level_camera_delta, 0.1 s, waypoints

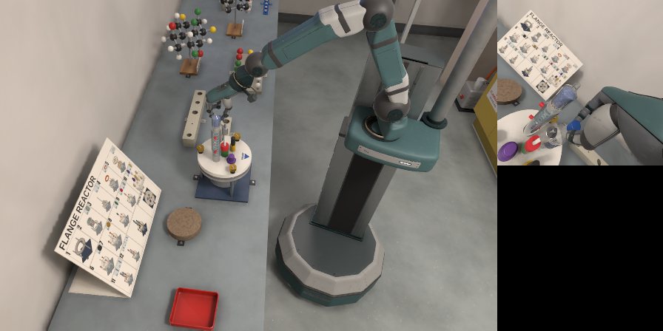R -59 869 995, -4 100 1, -100 -4 1, 9, tips 17 28 124, 16 58 126, 6 45 63. Base. Camera 1173, 4 74 67, 100 -5 0

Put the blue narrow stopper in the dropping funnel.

R500499500499502500502t500498500i500502500m500500500 B500500500
